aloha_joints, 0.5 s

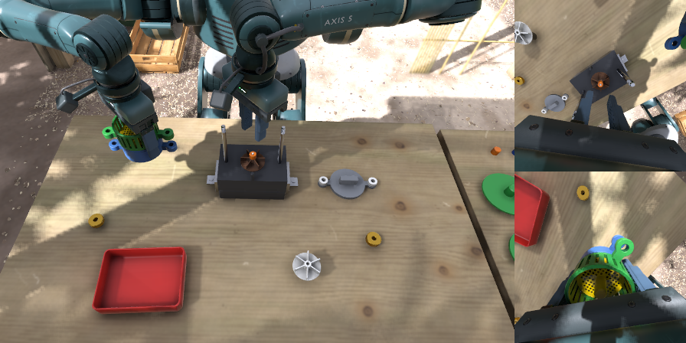R joints 112 54 -95 116 -73 96 -72, 391 -213 141, 1 0 -100, -71 -70 0, 78. L joints 122 16 -100 96 121 -87 30, 393 7 180, -1 0 -100, -73 -68 1, 27. Torso joints 266. Base. Camera 822 7 640, -58 1 -81, -1 100 2
[2.122, 0.278, -1.747, 1.682, 2.108, -1.513, 0.517, 0.25, 1.948, 0.941, -1.653, 2.028, -1.282, 1.672, -1.260, 0.70, 0.266, 0.000, 0.000, 0.000]

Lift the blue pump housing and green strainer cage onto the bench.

[2.099, 0.274, -1.765, 1.702, 2.083, -1.481, 0.555, 0.25, 1.750, 0.962, -1.775, 2.093, -1.520, 1.470, -1.234, 0.61, 0.267, 0.000, 0.000, 0.000]
